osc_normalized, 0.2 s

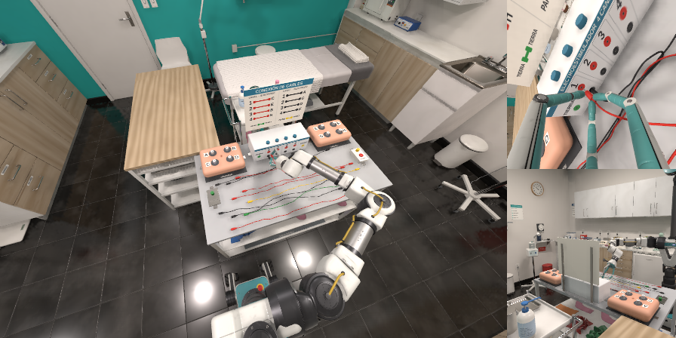R 753 -328 90, 77 2 -64, -64 -2 -77, 15, tips 0 -22 200, 8 5 201, -8 6 201. Base. Camera 149 -29 970, 53 -14 -84, -27 -96 0

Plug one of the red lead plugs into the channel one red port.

[0.006, 0.010, -0.016, -0.001, 0.003, 0.007, 1.00, 0.000, 0.000, 0.000, 0.000, 0.000, 0.000, 0.000, 0.000, 0.000, 0.000, 0.000, 0.000]
